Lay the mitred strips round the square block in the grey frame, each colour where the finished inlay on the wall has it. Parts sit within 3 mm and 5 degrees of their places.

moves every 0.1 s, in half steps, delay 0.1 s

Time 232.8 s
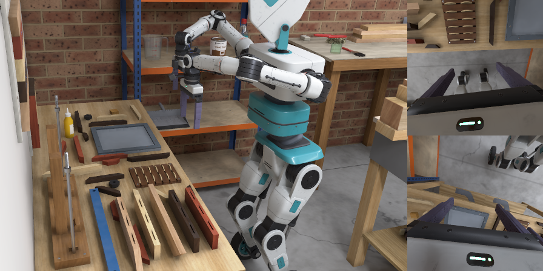C525 R482686762500600500543500410128e522607825 L495691688500600500457500590128e546614633

hold
L503500493
L511502483
L526506459
L543510430
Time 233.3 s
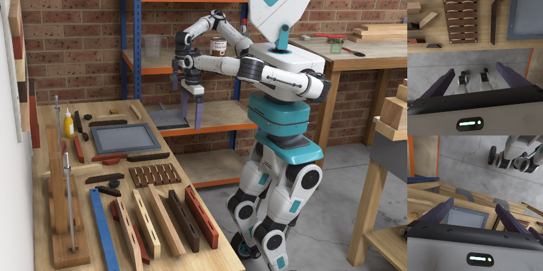C525 R482686762500600500543500410128e522607825 L498692683500600500457500590128e548614628

L554516410
L560520401
L563524399e566500414
L563528399
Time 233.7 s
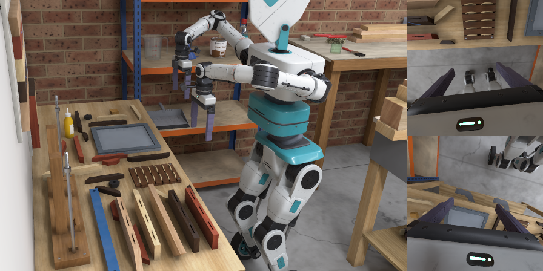C525 R482686762500600500543500410128e522608825 L509695665499600500457499590128e557614613

L563530399
L563532399
L562534398
L561534399e591520446
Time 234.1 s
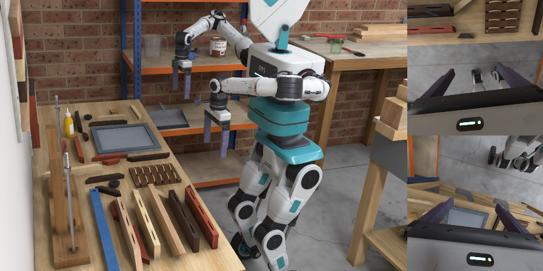C525 R482686762500600500543500410128e522608825 L525703640499600501457499590128e580618591

L560534401e590520456
L559534407e589522464
L546528427
L527518457
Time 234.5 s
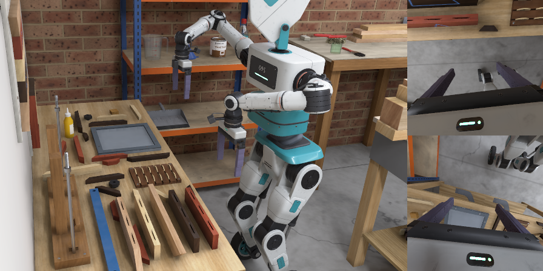C525 R482686762500600500543500410128e522607825 L536710622500600501457499590128e596622584

L513508480
hold
L499500498
hold
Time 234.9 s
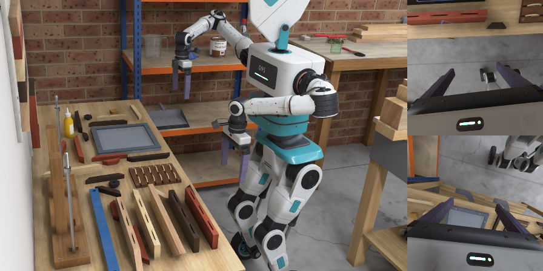C525 R482686762500600500543500410128e522607825 L539711618500600500457500590128e602624582

hold
hold
B500500501
B500500508
B501500520
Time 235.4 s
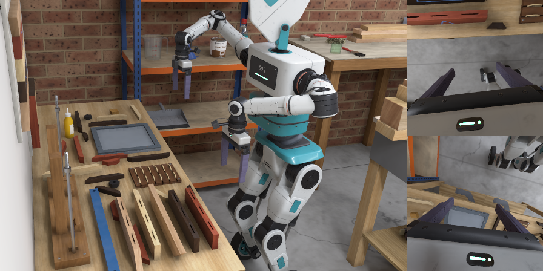C525 R482686762500600500543500410128e521607825 L538711618500600500457500590128e602624583

L502500499 B501500534
R501500497 B501500546
R501500497 L502500499 B502500557
L502500499 B502500565
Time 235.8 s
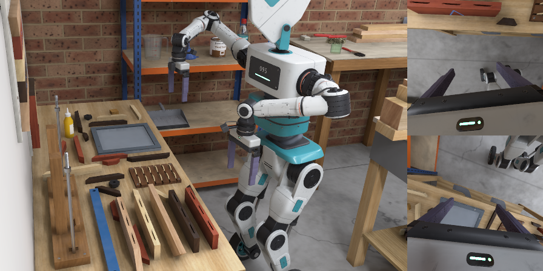C525 R478686750500600500552500414128e511607816 L548711612500600500448500585128e614624583

R499500498 B502500570
B502500573
B502500574
B502500572
